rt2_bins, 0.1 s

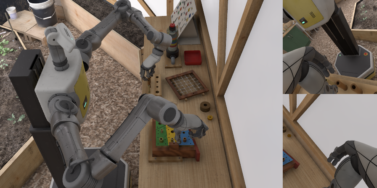R 613 -383 342, 0 0 -100, 94 34 0, 66, tips 12 10 134, 25 92 135, 7 92 135, -11 43 71. L 442 248 118, 0 0 -100, 76 65 0, 28, tips 15 -28 134, 26 -73 135, 7 -73 135, -11 -44 71. Base. Camera 517 -1117 1268, -7 73 -69, 100 3 -7

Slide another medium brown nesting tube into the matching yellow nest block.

0 128 128 128 128 128 128 93 128 128 128 128 128 128 128 128 128 128 128 128 128 128 124 128 128 128 186 128 128 128 128 128 128 128 128 128 128 128 128 128 128 128
